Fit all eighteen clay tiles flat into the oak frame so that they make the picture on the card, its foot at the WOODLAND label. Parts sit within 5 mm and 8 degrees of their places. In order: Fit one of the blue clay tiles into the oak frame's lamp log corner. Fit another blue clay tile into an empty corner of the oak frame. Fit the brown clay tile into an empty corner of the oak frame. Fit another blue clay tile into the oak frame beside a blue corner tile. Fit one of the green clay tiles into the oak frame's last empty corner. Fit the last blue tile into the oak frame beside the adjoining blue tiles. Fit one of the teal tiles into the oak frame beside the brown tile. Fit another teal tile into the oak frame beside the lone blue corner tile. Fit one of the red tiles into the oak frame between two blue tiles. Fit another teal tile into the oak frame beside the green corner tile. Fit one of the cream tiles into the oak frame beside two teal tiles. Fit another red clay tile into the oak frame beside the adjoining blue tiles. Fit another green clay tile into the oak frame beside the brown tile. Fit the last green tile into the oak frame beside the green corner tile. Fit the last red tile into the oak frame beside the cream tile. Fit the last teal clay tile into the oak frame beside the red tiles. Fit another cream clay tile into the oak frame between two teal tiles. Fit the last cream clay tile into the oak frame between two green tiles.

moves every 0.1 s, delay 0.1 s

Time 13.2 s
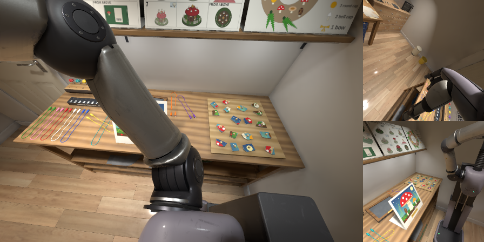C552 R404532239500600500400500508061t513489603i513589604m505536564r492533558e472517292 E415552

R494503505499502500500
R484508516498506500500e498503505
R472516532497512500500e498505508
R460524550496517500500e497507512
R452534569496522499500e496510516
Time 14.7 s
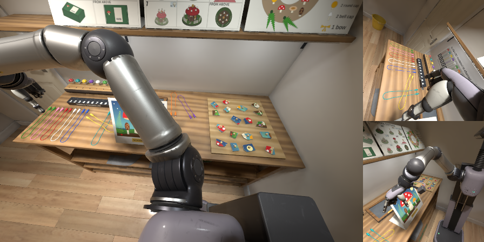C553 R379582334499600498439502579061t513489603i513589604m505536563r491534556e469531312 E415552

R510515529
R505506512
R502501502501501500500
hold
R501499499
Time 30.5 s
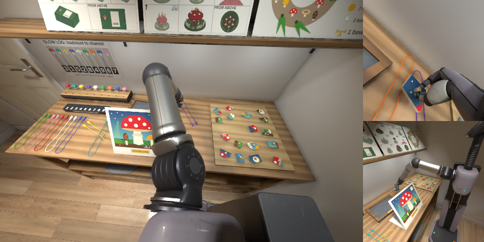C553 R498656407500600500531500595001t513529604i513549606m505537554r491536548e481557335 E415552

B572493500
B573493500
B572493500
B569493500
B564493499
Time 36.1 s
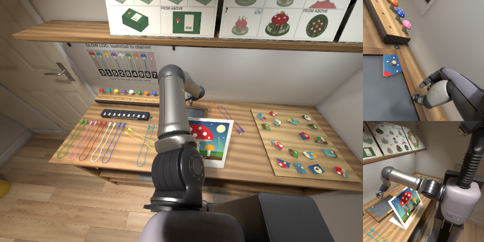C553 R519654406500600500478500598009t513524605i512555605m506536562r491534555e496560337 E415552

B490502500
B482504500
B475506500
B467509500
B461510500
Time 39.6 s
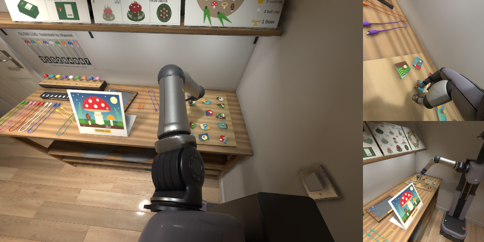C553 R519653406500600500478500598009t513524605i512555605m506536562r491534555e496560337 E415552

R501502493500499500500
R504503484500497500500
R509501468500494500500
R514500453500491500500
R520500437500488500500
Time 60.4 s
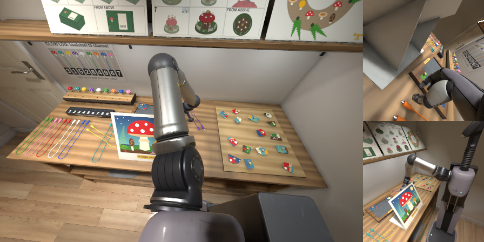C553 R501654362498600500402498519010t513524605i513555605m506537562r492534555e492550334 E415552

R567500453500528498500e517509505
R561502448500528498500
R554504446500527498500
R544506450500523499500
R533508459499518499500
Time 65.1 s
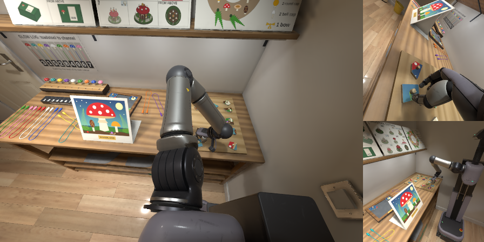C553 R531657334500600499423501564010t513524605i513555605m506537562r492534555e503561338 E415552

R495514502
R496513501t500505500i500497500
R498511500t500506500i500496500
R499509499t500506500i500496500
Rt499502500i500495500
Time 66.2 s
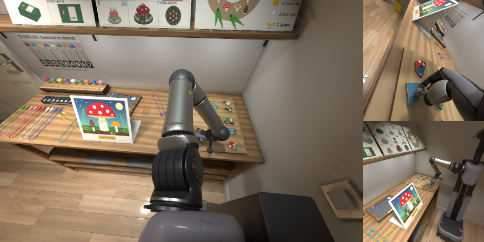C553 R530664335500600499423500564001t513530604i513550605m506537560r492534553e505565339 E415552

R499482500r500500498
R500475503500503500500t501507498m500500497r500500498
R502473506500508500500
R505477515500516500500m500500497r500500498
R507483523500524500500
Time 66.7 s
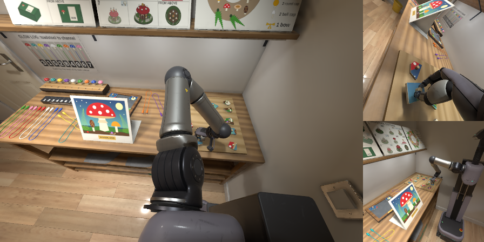C553 R531656337500600499426501568001t513530604i513551605m506537556r492534551e500560338 E415552

R510490532500532500500
R511495536501537500500m500501499r500501499
R512497539501540499500
R513498540501541499500e493485495
R513498541500542499500e495484494
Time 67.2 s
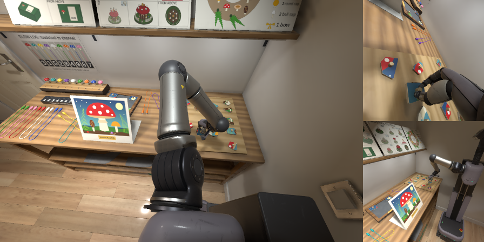C553 R535653351500600499465501594001t513530604i513551605m506538554r492535549e496554336 E415552

R513499541501542500500
R513499541501542500500
R513499540501541500500
R513499540500541499500
R512500540500541499500
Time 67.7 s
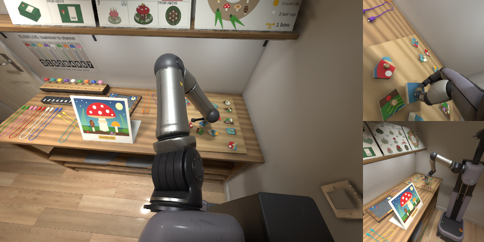C553 R541653368499600500524500597001t513530604i513551605m506538554r492535549e495550334 E415552

R512501540500541499500
R511502538500539499500
R510504533500533500500
R508505525500526500500
R505505516501517500500
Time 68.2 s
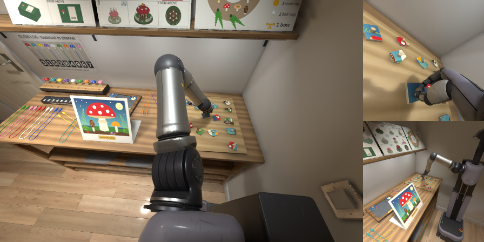C553 R546654384500600499571501570001t513530604i513551605m506538554r492535549e496553335 E415552

R503505508500510499500
hold
hold
hold
hold
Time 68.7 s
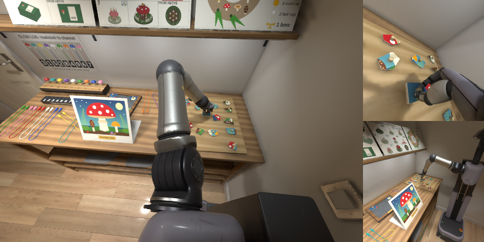C553 R547656387500600499579500561001t513530604i513551605m506538554r492535549e495556336 E415552

B502500500
B507499500
B515497500
B523496500
B531494500
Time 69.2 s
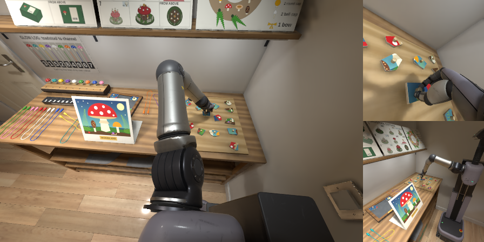C553 R546656387500600499579501561001t513530604i513551605m506538554r492535549e494556337 E415552

B538493499
B545492499
B552491499
B558489500
B562488500
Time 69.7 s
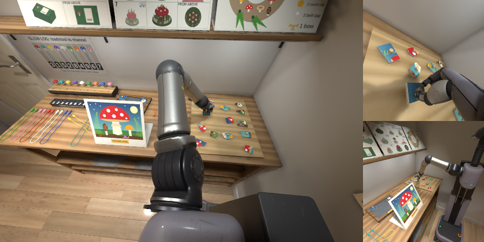C553 R546656387500600499579500561001t513530604i513551605m506538554r492535549e495556337 E415552

B566488500
B570488499
B573487499
B574486499
B575486500
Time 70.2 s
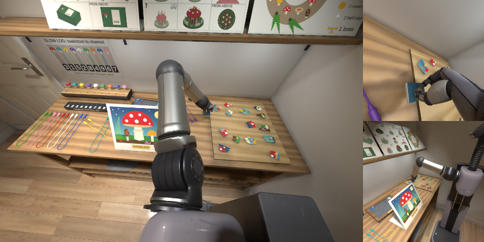C553 R547656387500600499579500561001t513530604i513551605m506538554r492535549e495556337 E415552

B575487500
B574487499
B572487499
B569487500
B566488500
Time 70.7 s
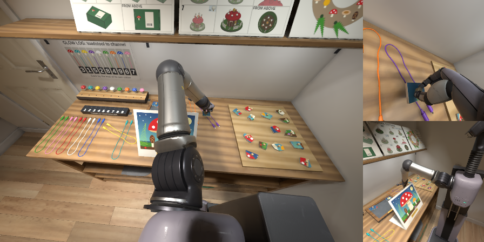C553 R547656387500600499579500561001t513530604i513551605m506538554r492535549e496556336 E415552

B561489499
B556490499
B550491500
B544492500
B536493500
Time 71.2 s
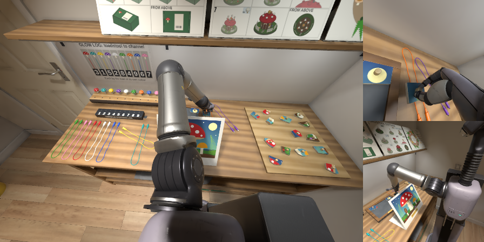C553 R547656387500600499579500561001t513530604i513551605m506538554r492535549e496556336 E415552

B529495499
B521496500
B513498500
hold
hold
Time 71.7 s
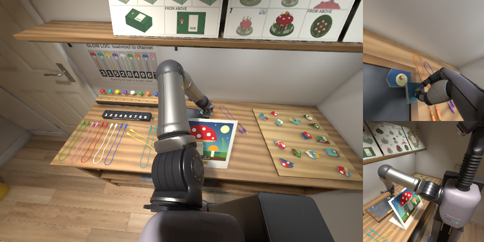C553 R547656387500600499579500561001t513530604i513551605m506538554r492535549e496556336 E415552

hold
hold
hold
R497499499
R491499499
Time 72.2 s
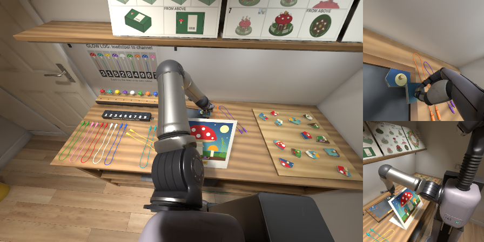C553 R547656387500600499579500561001t513530604i513551605m506538554r492535549e496556336 E415552

R483499498500501501500
R479500498
R480502498501501501500
R486504499
R493506499
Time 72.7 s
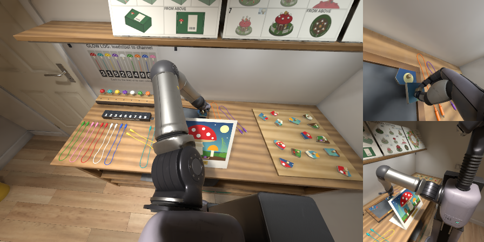C553 R540657387499600500580501560001t513530604i513551605m506538554r492535549e490556335 E415552

R498508499
R500509499
R500508499
R499505499
R499505499
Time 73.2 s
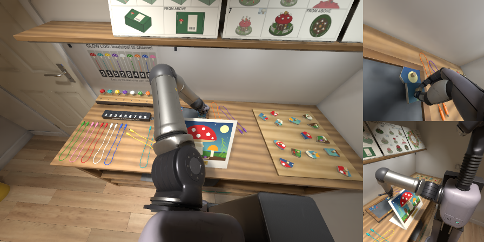C553 R540660387499600500580501560001t513530604i513551605m506538554r492535549e489559336 E415552

R500506499
R501506500
R502505501
R502502501
R502502501t501505499i501495499r500501499
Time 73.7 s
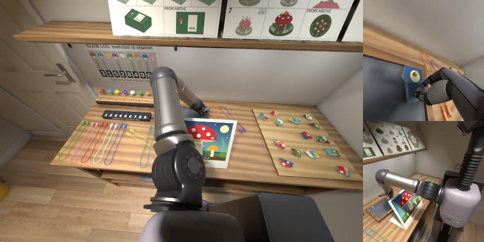C553 R540663387499600500580501560001t513530604i513551605m506538554r492535549e490562337 E415552

Rt500502500i500498500r500501500
R500502500t500499500i500501500r500499500
Rt500498500i500502500r500499501
Rt500497499i500503499
R500499499t500497500i500503500
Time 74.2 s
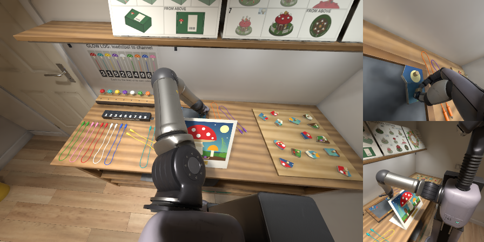C553 R540664388499600500580501560005t513528605i513553605m506538554r492535549e490563337 E415552

Rt500496500m500500501r500500501
Ri499500500m500499504r500499503
Rm500500504r500499504
Rm499499505r500500504
R499498499m499500504r500500503
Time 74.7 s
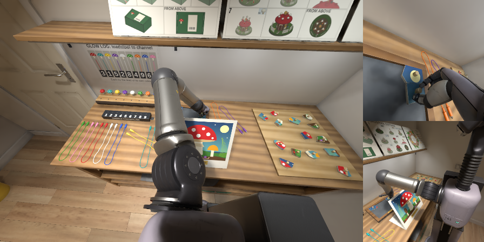C553 R541664388499600500580501560009t513524605i513554605m506537558r492534553e490563337 E415552

R499491499i500501500m500499503r500500502
R500483499i500501500m500500502
R505476499500497500500m500500502r500500501
R513473498500492500500
R528476498500484500500i500499500
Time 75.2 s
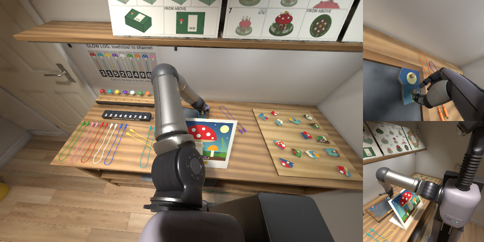C553 R542657388499600500578501563009t513524605i513555605m505536562r492534555e493556336 E415552

R541482496500477499500e548483498
R546491495500475499500e544496500
R541497494500477499500e529509503
R527500495499484500500e513513504
R514500497499490500500
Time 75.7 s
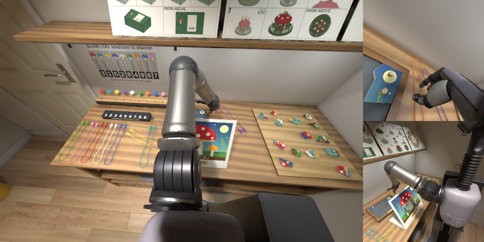C553 R558653387500600500555500583009t513524605i513555605m505536562r492534555e506554336 E415552

R505499498
hold
hold
hold
hold
hold
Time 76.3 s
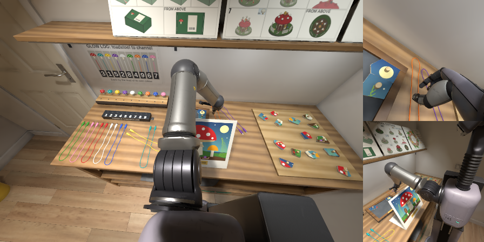C553 R560653386500600499552501585009t513524605i513555605m505536562r492534555e507556337 E415552

B495501500
B488502500
B478503501
B469505501
B460506501
B452507501
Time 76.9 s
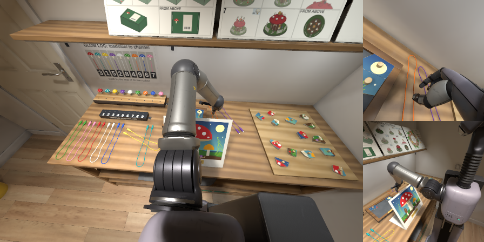C553 R560653386500600499552501585009t513524605i513555605m505536562r492534555e510556336 E415552

B445508501
B439510501
B434510501
B431510501
B428511501
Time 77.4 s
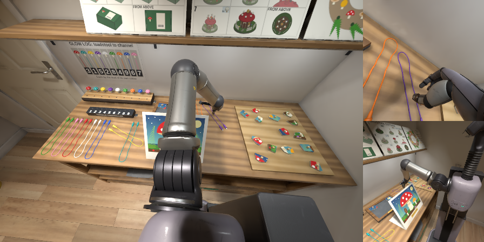C553 R560653386500600499552501585009t513524605i513555605m505536562r492534555e511556336 E415552

B427511501
B426511502
B428511502
B430511501
B434510501
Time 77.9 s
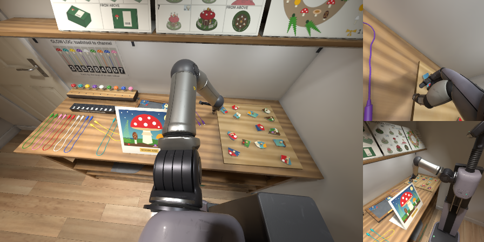C553 R559653386500600499552501585009t513524605i513555605m505536562r492534555e510556336 E415552

B439509501
B445508501
B451508501
B459507501
B467505501
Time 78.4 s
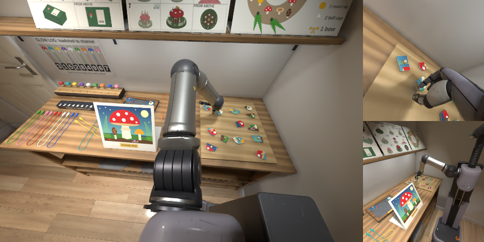C553 R559654386500600499552501585009t513524605i513555605m505536562r492534555e508556336 E415552

B476503500
B486502500
hold
hold
hold
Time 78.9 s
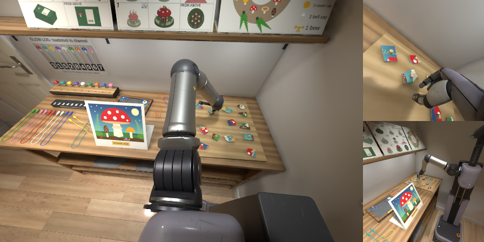C553 R559653386500600499552501585009t513524605i513555605m505536562r492534555e506556337 E415552

hold
hold
R500500499
R499501498
R498502493500499500500e495506502
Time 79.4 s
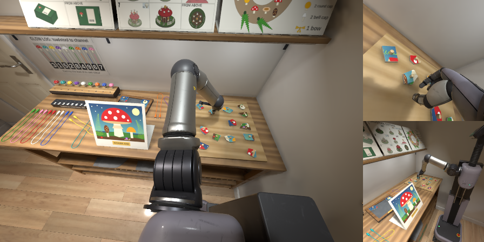C553 R559654386500600499552501585009t513524605i513555605m505536562r492534555e507556337 E415552

R498502486500497500500e491505502
R499502472500495500500e486506502
R499501459500492500500e484506502
R499501445500489500500e485508502
R499500437500487500500
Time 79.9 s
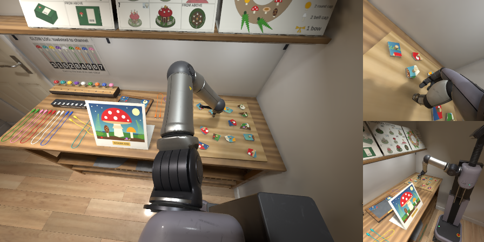C553 R559655377500600499547501588009t513524605i513555605m505536562r492534555e502558337 E415552

R499502433500486500500
R499504434500487500500
R499507443500489500500
R498510455500491500500
R498511471500494500500
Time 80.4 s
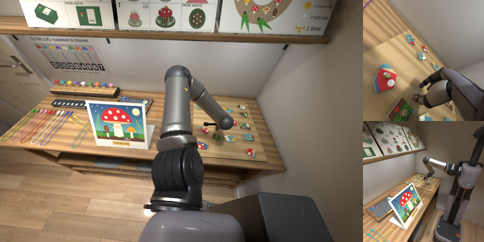C553 R559656352500600499530500595009t513524605i513555605m505536562r492534555e503563339 E415552

R499511483
hold
hold
hold
hold
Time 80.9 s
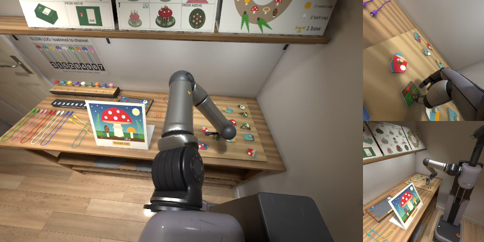C553 R559660346500600499526500597009t513524605i513555605m505536562r492534555e505566339 E415552

R499505499
R499510499t500505500i500496500
R499513499
R499510499t500505500i501495500
R499506500t500505500i501495500
Rt500501500i500497500
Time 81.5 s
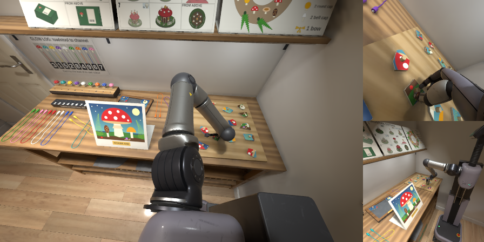C553 R559664346500600499526501597003t513528605i513551605m505536562r492534555e506568339 E415552

Rt500505498i500496498m500500499
Rt501508497i501494497m500500497r500500497
hold
R499498499t501508497i501493498m500500497
R499490499t501508498m500500497r500500498
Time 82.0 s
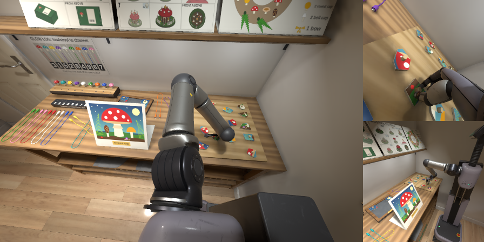C553 R559664346500600499526501597001t513530604i513550605m505537560r492534553e506569339 E415552

R498482499500499500500r500500498
R495474501500496500500
R489472504500492500500m500500497r500500498
R478476508500485500500
R466482513500478500500e486478495
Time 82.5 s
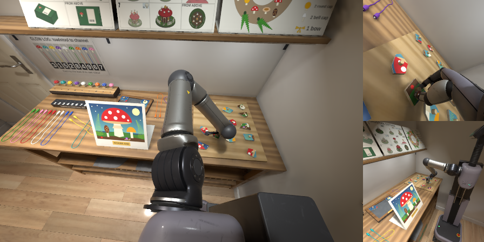C553 R557657347500600499521501598001t513530604i513550605m505537556r492534550e502563338 E415552

R455489518500470500500t501507498m500501499r500501499
R448494522501465501500
R444498523500462501500
R443499523500460501500
R442499523500460500500
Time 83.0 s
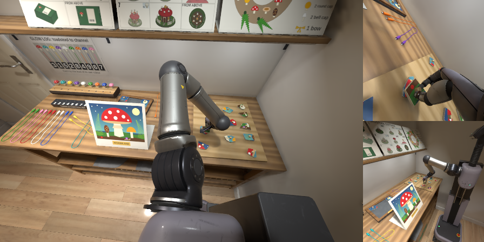C553 R538653355500600499476501597001t513530604i513550605m505538555r492535549e496555336 E415552

R442499524501460500500
R442499524500461500500e490490495
R443499523500461501500
R443499523500461501500
R443500523500461501500
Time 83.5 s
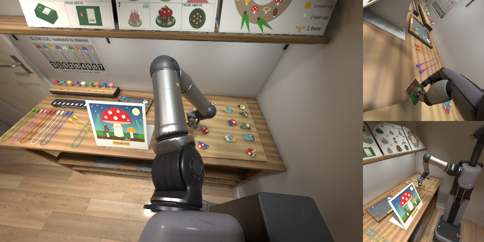C553 R515653365500600499427501569001t513530604i513550605m505538555r492535549e491551334 E415552

R444501523500461500500
R446502522500463500500
R454503519501469500500
R463505515501475501500
R477506509500484501500
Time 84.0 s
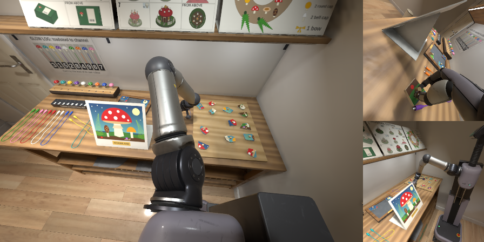C553 R493654374500600499403500523001t513530604i513550605m505538555r492535549e488554334 E415552

R487505504500491501500
R495503501
hold
hold
hold
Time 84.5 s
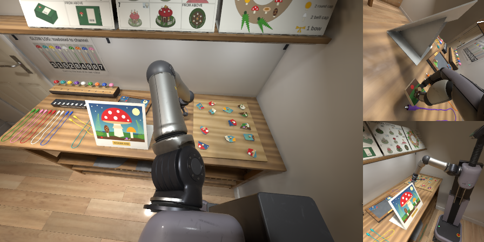C553 R488656376499600499401500512001t513530604i513550605m505538555r492535549e488556335 E415552

B502500500
B508499500
B517497500
B527495500
R496500500500500499500 B537494500
B545493499
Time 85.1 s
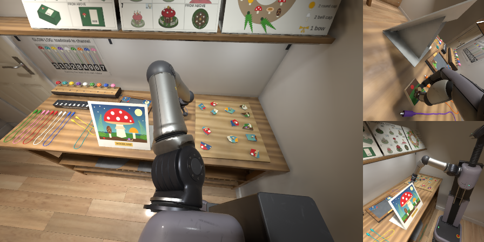C553 R488656376499600500401499512001t513530604i513550605m505538555r492535549e485556336 E415552

B552492499
B558491500
B564490500
B569489499
B572489499
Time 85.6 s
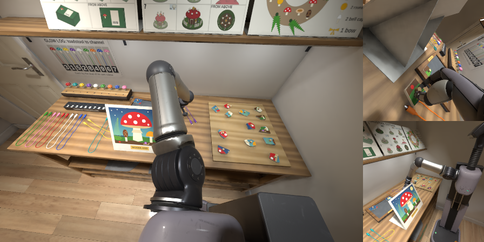C553 R488656376500600500401500512001t513530604i513550605m505538555r492535549e484556336 E415552

B573489500
B573489500
B572488500
B570489499
B567489499
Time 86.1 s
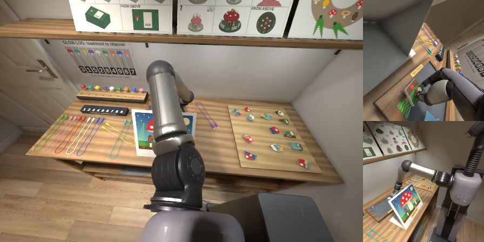C553 R488656376500600500401500512001t513530604i513550605m505538555r492535549e485556336 E415552

B562490499
B556491500
B549493500
B542494500
B533495500
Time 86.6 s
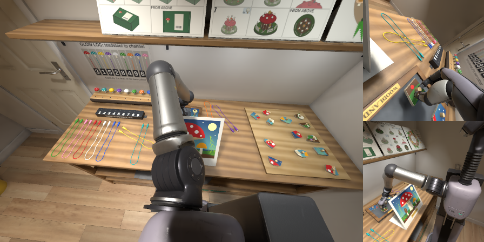C553 R489656376500600499401500512001t513530604i513550605m505538555r492535549e487556335 E415552

B524496500
B515497500
hold
hold
hold
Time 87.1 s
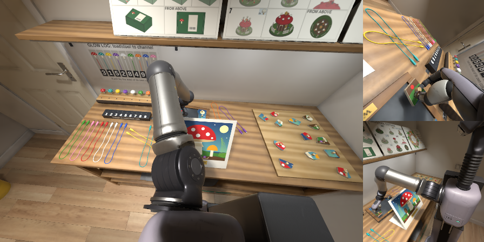C553 R489656376500600499401500512001t513530604i513550605m505538555r492535549e489556335 E415552

hold
hold
R500504499500502501500
R502508498500503501500
R503512498
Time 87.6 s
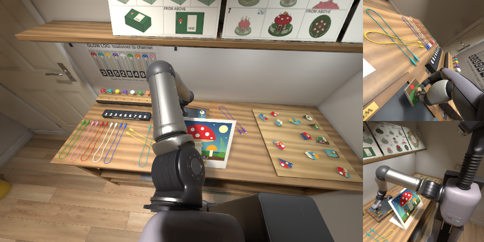C553 R489657376499600499401500513001t513530604i513550605m505538555r492535549e489556335 E415552

R502512499501501501500
R501512499
R499511499
R498509498
R497506497
